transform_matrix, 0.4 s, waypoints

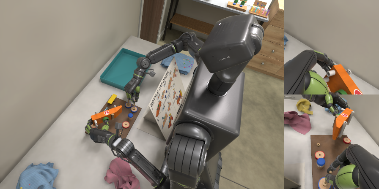R 338 -132 117, -35 20 -92, 50 87 0, 0, tips 14 39 125, 16 55 126, 7 44 69, -10 40 61, -21 39 55. L 437 101 158, 54 -73 -42, -81 -59 -2, 51, tips 14 -12 125, 24 -79 125, 6 -76 125, -10 -42 58, -22 -41 52. Base. Camera 132 454 963, 17 -60 -78, -91 -40 11
right matrix: -0.792 0.502 -0.348 0.338 0.458 0.865 0.204 -0.132 0.403 0.002 -0.915 0.117; gripper: 0.000; thumb: 0.014 0.039 0.125; index: 0.016 0.055 0.126; middle: 0.007 0.044 0.069; ring: -0.010 0.040 0.061; little: -0.021 0.039 0.055
left matrix: 0.235 -0.807 0.541 0.437 -0.349 -0.590 -0.728 0.101 0.907 -0.018 -0.420 0.158; gripper: 0.051; thumb: 0.014 -0.012 0.125; index: 0.024 -0.079 0.125; middle: 0.006 -0.076 0.125; ring: -0.010 -0.042 0.058; little: -0.022 -0.041 0.052
base: 0.000 0.000 0.000

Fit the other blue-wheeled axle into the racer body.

right matrix: -0.791 0.502 -0.349 0.346 0.458 0.865 0.204 -0.128 0.404 0.002 -0.915 0.128; thumb: 0.015 0.047 0.122; index: 0.017 0.046 0.123; middle: 0.007 0.044 0.066; ring: -0.010 0.041 0.058; little: -0.021 0.040 0.053
left matrix: 0.235 -0.807 0.541 0.437 -0.349 -0.590 -0.728 0.101 0.907 -0.017 -0.420 0.158; gripper: 0.036; thumb: 0.015 -0.019 0.124; index: 0.023 -0.075 0.126; middle: 0.006 -0.073 0.125; ring: -0.011 -0.041 0.058; little: -0.021 -0.040 0.053
